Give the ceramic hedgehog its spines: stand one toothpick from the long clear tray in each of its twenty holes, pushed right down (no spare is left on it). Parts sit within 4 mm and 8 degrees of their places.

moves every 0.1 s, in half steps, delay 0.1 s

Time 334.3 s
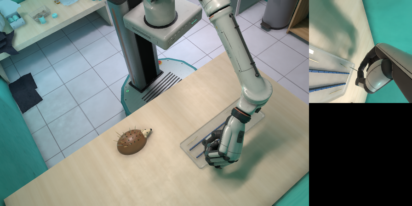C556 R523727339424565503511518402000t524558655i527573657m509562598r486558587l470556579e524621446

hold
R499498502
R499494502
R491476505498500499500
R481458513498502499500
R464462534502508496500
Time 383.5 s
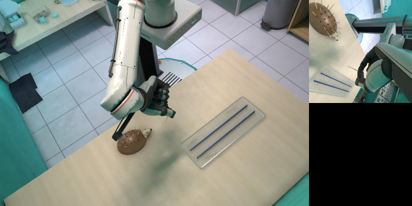C556 R496695368573568501466537587000t524558655i527573656m509562600r486558589l470556580e479614442

R463494505511532481500
R460496506509532480500
R460496506507532479500
R463496505507530481500
R463496505507532481500
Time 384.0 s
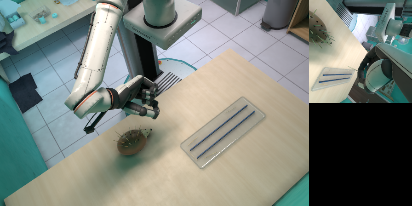C556 R486693367582554482500532595000t524558655i527573656m509562600r486558589l470556580e467615444

R464498507505532480500
R462498507503532479500
R464500506503532479500
R464500506503532479500
R466500507502532481500
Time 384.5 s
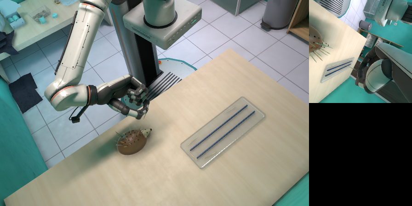C556 R476692367582540459533524591000t524558655i527573656m509562600r486558589l470556580e457613448

R466502507502532481500
R467504505500532480500
R467504505500532480500
R469504506498532481500
R471506506498534481500
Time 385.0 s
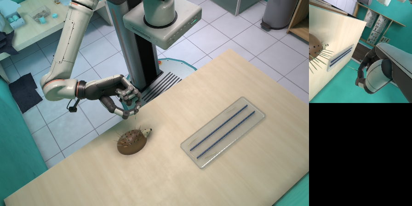C556 R466692366572526436563514577000t524558655i527573656m509562600r486558589l470556580e450611454

R471508506498534481500
R472510505497532483500
R472512505497534483500
R474512504496532485500
R486506502496520489500
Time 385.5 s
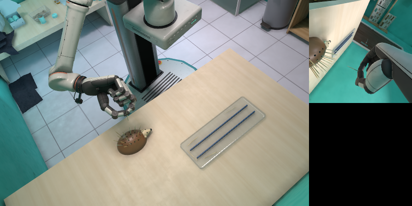C556 R457695366552513416585502553000t524558655i527573656m509562600r486558589l470556580e444609460

R497502503
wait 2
Rm500500499
Rr499500499l501500499
R504498500
R506498501m500500499
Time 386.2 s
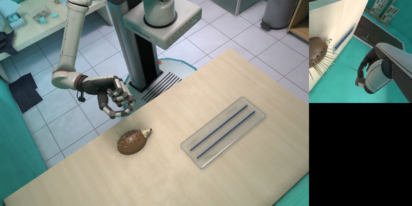C556 R455695366548510413588500548000t524558655i527573656m509562599r486558589l470556580e443609461

hold
hold
hold
R491508500499514493500
R479516502495528487500
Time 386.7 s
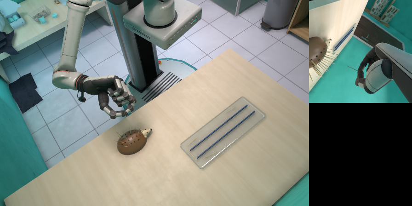C556 R456695366547510412588500547000t524558655i527573656m509562598r486558588l470556580e443609461

R474524504492534483500
R475528502492536483500
R478542499493536486500
R481552498493532486500m500500501
R490556498493524490500r500500501l500500501
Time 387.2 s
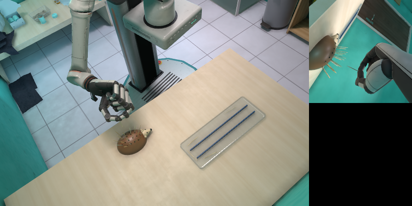C556 R448703365518500402598488518000t524558655i527573656m509562598r486558588l470556580e440612461

R498554499498514495500
R502532501499506497500m500500501
hold
R502500501502502501500
hold
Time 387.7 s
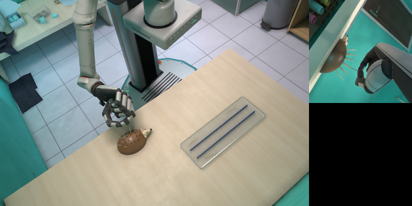C556 R446712364509497400598484509000t524558655i527573656m509562600r486558589l469556580e436621457

R502498501m500500499r500500499l501500499
hold
R502502501
R504506502500502500500
R505508503
R505508504500502500500
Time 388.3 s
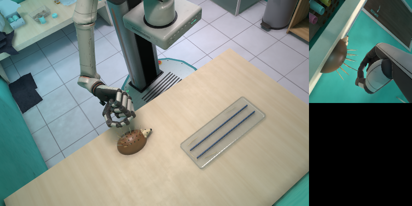C556 R446713364508497400598484508000t524558655i527573656m509562599r486558588l470556580e436620457

R503508503500504500500
R504510502
R504510502500502500500
R504508502500502500500
R504506502m500500499
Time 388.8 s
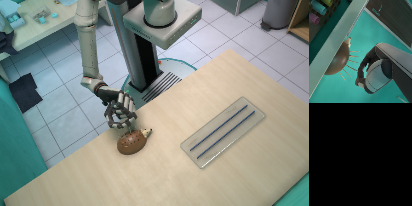C556 R447716364505497400599484506000t524558655i527573656m509562599r486558588l470556580e436622456

R504504502
R504502502
R504504502
R502504501
R502498501
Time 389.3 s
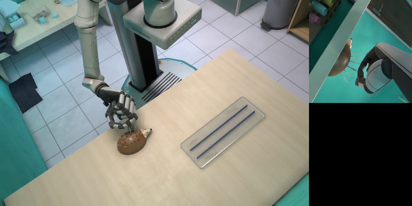C556 R447717365505497400599484505000t524558655i527573656m509562598r486558588l470556580e436623456

Rt501504498
Rm500500501
hold
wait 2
R499490502
R497482503
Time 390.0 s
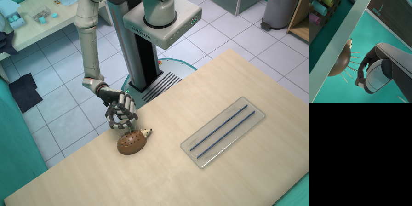C556 R447717364505497400599484505000t524558655i527573656m509562599r486558588l470556580e436623456

hold
hold
R502498501
hold
R502498501500502500500
R503500499502504496500
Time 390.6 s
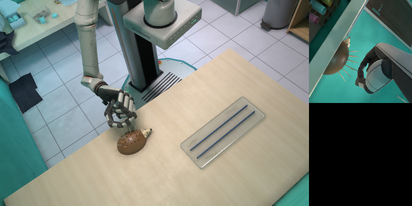C556 R447715365505497400599484505000t524558655i527573656m509562599r486558588l470556580e436621457

R503502497504504495500
R503504497504504495500
R505504498504504495500
R504506500
R504504502501502498500
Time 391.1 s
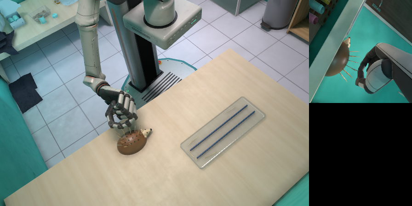C556 R447716364501501400598480501000t524558655i527573656m509562599r486558588l470556580e437621456

R502504501
hold
R502502501
R502498501
R502498501
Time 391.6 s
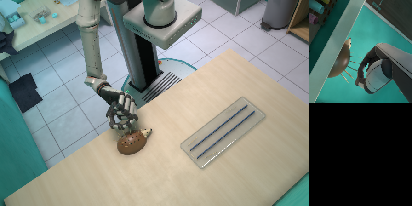C556 R447717364500501400598479500000t524558655i527573656m509562599r486558588l470556580e437621455

hold
hold
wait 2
R501490503
R498480504
R495468506
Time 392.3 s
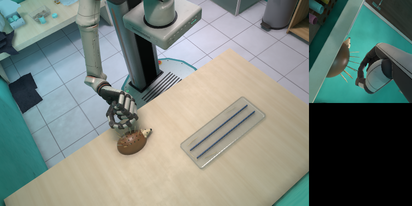C556 R447716364500501400598479500000t524558655i527573656m509562599r486558588l470556580e437621456

R495458506
R495454506
R495456506
R496472505
hold
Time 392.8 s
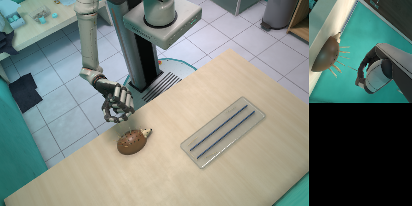C556 R445705365500501400598479500000t524558655i527573656m509562599r486558588l470556580e440612461

hold
hold
R502512501500496500500
R504528500502494501500
R503536499503494499500
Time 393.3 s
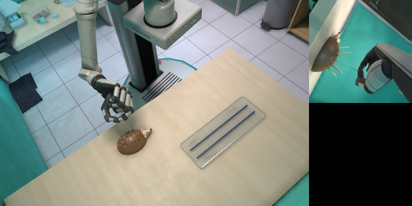C556 R445707365502502400598479502000t524558655i527573656m509562599r486558588l470556580e440613461

R503532499503494499500
R502518501
hold
hold
hold
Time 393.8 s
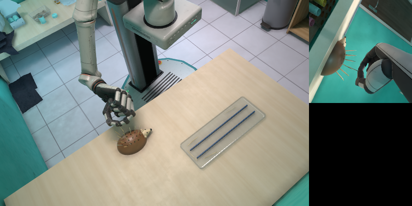C556 R446713365505503400598478505000t524558655i527573656m509562599r486558588l470556580e437618458

R502500501
R502504501
R504506500
R504506500
R503508499
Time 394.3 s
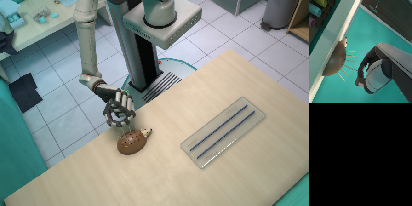C556 R446714365505503400598478505000t524558655i527573656m509562599r486558588l470556580e437619458

R502508501
R502508501
R504508502
R504508500
R503506499
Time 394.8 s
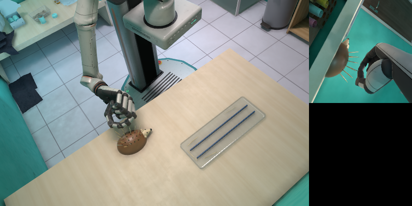C556 R446717365505503400598478504000t524558655i527573656m509562599r486558588l470556580e436621457

R502504501
R502504501
R502504501
R502504501
R504504502
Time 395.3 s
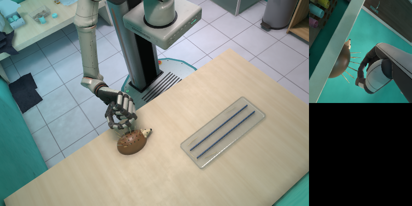C556 R446718364505503400598478504000t524558655i527573656m509562599r486558588l470556580e436622456

R504504502
R503504499
R503504499
R502504501
hold
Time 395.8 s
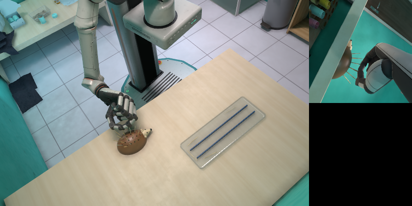C556 R447720364505503400598478504000t524558655i527573656m509562599r486558588l470556580e436623455

hold
hold
R502498501
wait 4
Rt500502499i500499499
Rt500499500i500501500
hold
Rt500498500i500502500
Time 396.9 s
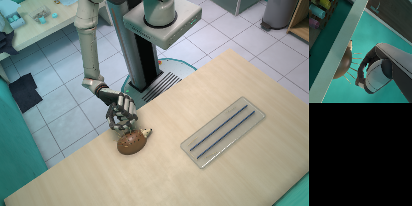C556 R447720364505503400598478504000t524558655i527573656m509562599r486558588l470556580e436623455

Rt500497500i500503500
Rt500495500i499506500m500500501r500500501l500500501
Ri499506500m500500503r500500503l500500502
hold
Ri499502501m499500503r500500503l500500502
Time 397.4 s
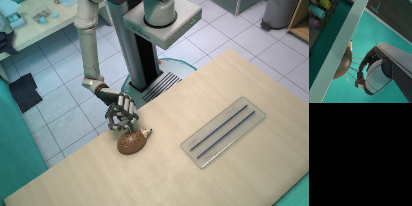C556 R447720364505503400598478504000t524553655i527579656m509562600r486558589l469556581e436623455

Rm499500503r500500503l501500502
Rl501500502
R502498501m500500502
R502494501l500499501
R499490502r500499501
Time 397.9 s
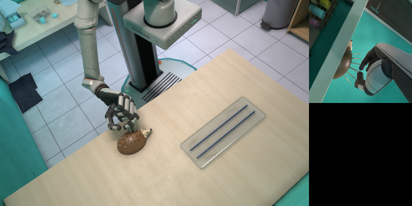C556 R447720364505503400598478504000t524552655i526581657m509561604r486558593l470556584e436623455

R498482504
R498472504t501499500i500501500
R506468505501490503500t500493500i499506499
R516472508504476506500t500488500i498511499
R524480509507468510500t499484500i498516499m500500501
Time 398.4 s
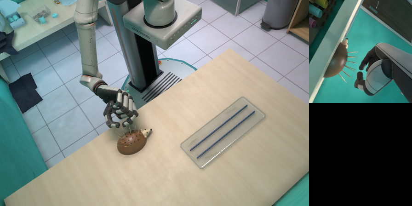C556 R447715365508504400598479507000t524551655i526583657m509562605r486557594l469555584e437619458

R530488507508464510500t498483505i497517505
R534492507506464511500t495485512i498512511
R535494505506464511500t497491510i499506509
R535496505506464511500t496495507i499505507
R535498505508462512500t499499502
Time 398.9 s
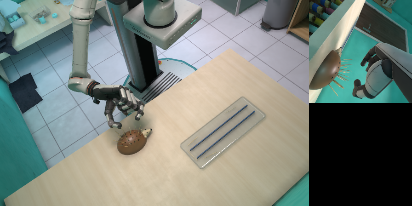C556 R456712368537512408592487536034t520527665i522604666m509562606r486557594l469555584e439617457

R536498503507464514500
R536498503504464515500
R538498504504464515500t502499501
R539498502504466515500
R539498502504466515500
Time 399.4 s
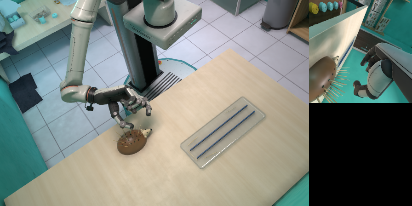C556 R467712370563523426576496564037t520526667i521608669m509562606r486557594l469555584e444618453

R539498502504466515500
R539498502501466516500
R540500503501466516500
R542500504501466518500
R543500502501468518500
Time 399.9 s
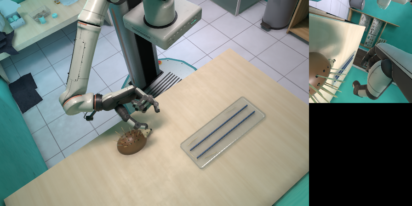C556 R478713372579536450552504585038t521525668i521608669m509562606r486557594l469555584e451620447

R543498502499468517500
R542500504499466517500
R542500504498468519500
R545500503496468518500
R545500503496468518500
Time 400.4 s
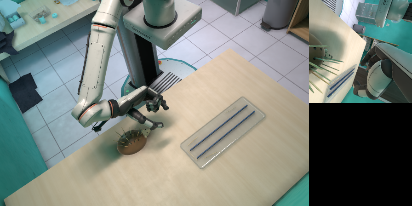C556 R489714374583549475522511597038t521525668i521608669m509562606r486557594l469555584e462621441

R544500505495468520500
R546500506493468519500
R546500506493468519500
R546502506493470519500
R548502506491470520500
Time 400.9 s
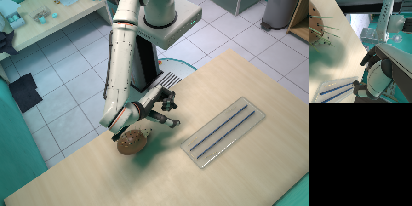C556 R501715376578563497489518598038t521525668i521608669m509562606r486557594l469555584e475620438

R547502508491470520500
R545500507490470517500
R546500506488470517500
R549502509487468518500
R550504512487468518500
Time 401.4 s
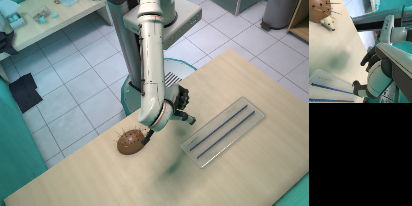C556 R513717378564576511458522588038t521525668i521608669m509562606r486557594l469555584e488617439

R549502509485470517500
R547502508484470517500
R548502511484470515500
R548504511484470515500
R547504513484472515500
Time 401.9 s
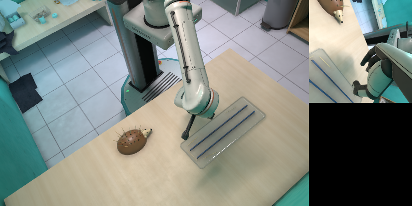C556 R525719380547587517431524568038t521525668i521608669m509562606r486557594l469555584e502612444

R549504514483470514500
R547504513481470513500
R532502508485480509500
R511500505
R499498502
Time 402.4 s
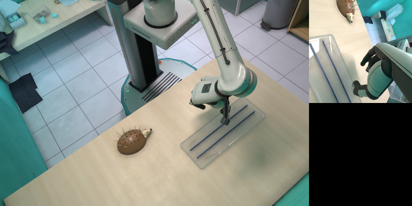C556 R536721382532594514413523544038t521525668i521608669m509562606r486557594l469555584e513607451

hold
hold
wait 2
R495498502
hold
hold
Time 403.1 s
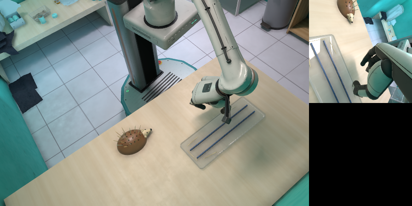C556 R536721382532594513413523544038t521525668i521608669m509562606r486557594l469555584e513607451

hold
R519504507491486505500
R539508511484474510500
R550508516480470511500
R548508515478470510500
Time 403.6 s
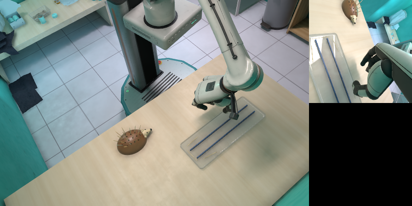C556 R540722383527596511409522534038t521525668i521608669m509562606r486557594l469555584e516606454

R546508515479470508500
R546510515479470508500
R546512515478470505500
R546516515478470505500
R541522512480472506500
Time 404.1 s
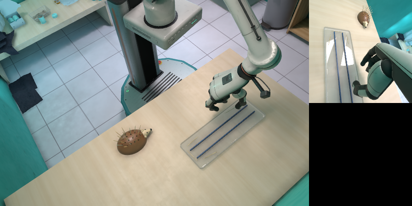C556 R552726386519598498402519502038t521525668i521608669m509562606r486557594l469555584e523601463

R533524511483478503500
R521516507488486501500
hold
hold
hold
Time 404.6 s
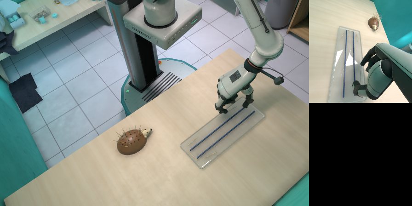C556 R560731387516598489403514483038t521525668i521608669m509562606r486557594l469555584e527600468

R497500501
R497504501
R497508501
R497510501
R498510504
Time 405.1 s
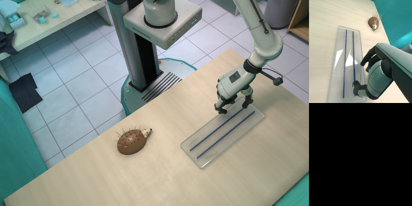C556 R559732387517598489403515483038t521525668i521608669m509562606r486557594l469555584e527600467

R498510504
R497508501
R497508501
R497508501
R499506502
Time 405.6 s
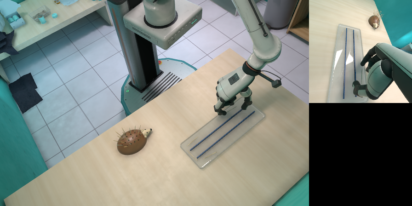C556 R559735387517598489403515483038t521525668i521608669m509562606r486557594l469555584e528602467

R499504502
R499504502
R497504501
R498502499
R497502501
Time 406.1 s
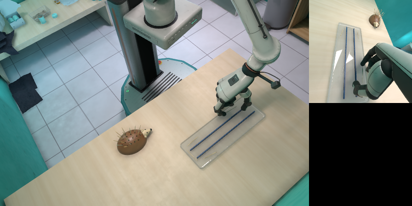C556 R559736388517598489403515483038t521525668i521608669m509562606r486557594l469555584e529602466

R499502502
R499504502
R499498502
hold
hold
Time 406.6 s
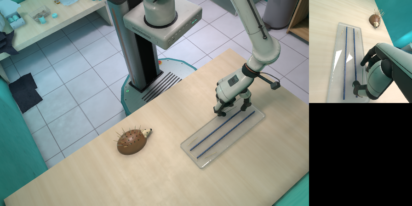C556 R559737388516598489402514483038t521525668i521608669m509562606r486557594l469555584e529603466

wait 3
R502498505
R504498511
R506498511
R507498510
R509500509
